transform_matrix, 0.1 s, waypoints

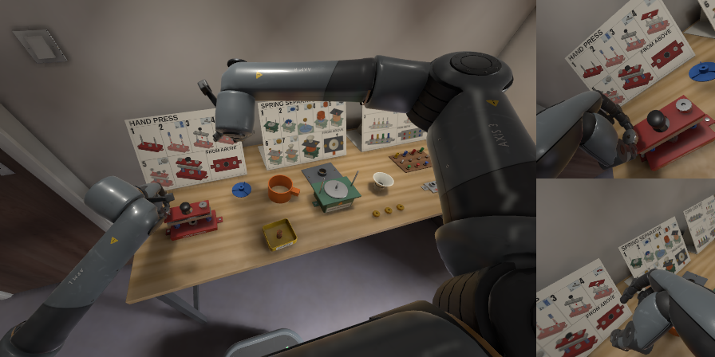R 639 -17 316, 47 53 -71, 60 -78 -19, 27, tips 17 17 123, 26 76 125, 6 44 75, -13 40 66. L 534 205 155, 0 -1 -100, -100 -10 0, 10, tips 16 -27 123, 25 -62 125, 6 -45 64, -14 -43 57. Base. Head -14 47. Camera 128 -19 655, 66 -17 -73, -25 -97 0
right matrix: 0.652 0.597 0.468 0.639 0.337 -0.781 0.526 -0.017 0.679 -0.185 -0.710 0.316; gripper: 0.027; thumb: 0.017 0.017 0.123; index: 0.026 0.076 0.125; middle: 0.006 0.044 0.075; ring: -0.013 0.040 0.066
left matrix: 0.097 -0.995 0.003 0.534 -0.995 -0.097 -0.013 0.205 0.014 -0.002 -1.000 0.155; gripper: 0.010; thumb: 0.016 -0.027 0.123; index: 0.025 -0.062 0.125; middle: 0.006 -0.045 0.064; ring: -0.014 -0.043 0.057
base: 0.000 0.000 0.000
head: -0.248 0.819

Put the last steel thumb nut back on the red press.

right matrix: 0.653 0.597 0.466 0.638 0.343 -0.782 0.521 -0.017 0.676 -0.180 -0.715 0.317; gripper: 0.026; index: 0.026 0.077 0.125; middle: 0.006 0.043 0.074; ring: -0.013 0.040 0.067
left matrix: 0.178 -0.984 0.005 0.546 -0.984 -0.178 -0.013 0.210 0.014 -0.002 -1.000 0.150; gripper: 0.000; thumb: 0.020 -0.044 0.119; index: 0.024 -0.047 0.119; ring: -0.013 -0.043 0.056
head: -0.246 0.819
